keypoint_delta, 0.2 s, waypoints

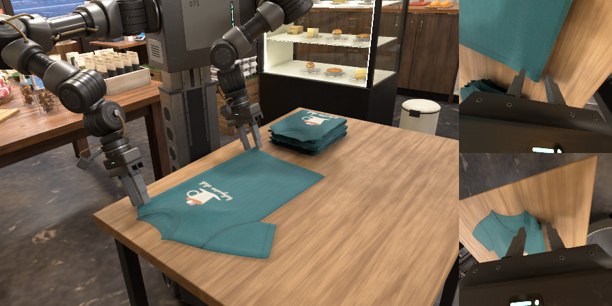R -244 481 757, 31 91 -28, -68 42 60, 40. L 42 481 1033, 25 94 -22, -70 34 63, 40. Camera 509, -3 44 90, 100 6 0

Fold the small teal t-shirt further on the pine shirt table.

R501494499497501501497500502 L500494500500500500500501500
